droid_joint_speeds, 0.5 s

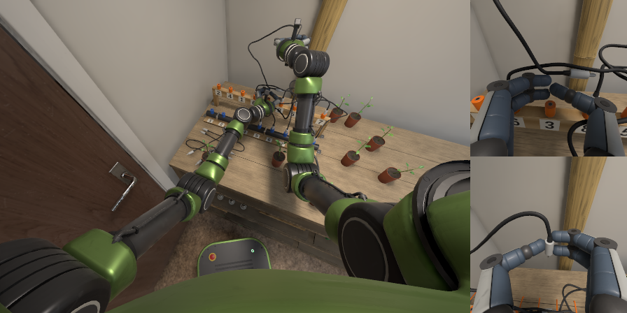R joints 8 32 108 25 -64 77, 785 -322 1253, 88 -43 -18, -42 -90 8, 6, tips 0 -12 129, 12 11 130, -12 11 129. L joints -32 37 57 74 -34 13, 761 -260 1044, 90 -42 -6, -43 -90 -9, 0, tips 0 10 127, 12 -5 129, -12 -5 129. Torso joints 618. Base. Camera 102 -11 1608, 50 -7 -86, -13 -99 0

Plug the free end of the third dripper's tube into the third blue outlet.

[0.00, 0.00, 0.00, 0.00, 0.00, 0.00, 1.00, 0.000, 0.000, 0.000, 0.000, 0.000, 0.000, 0.000, 0.000, 0.000, 0.00, 0.00, 0.01, -0.01, 0.00, 0.01, 0.97, 0.000, 0.003, 0.006, 0.000, -0.012, 0.003, 0.000, -0.012, 0.003, 0.000, 0.000, 0.000, 0.000]
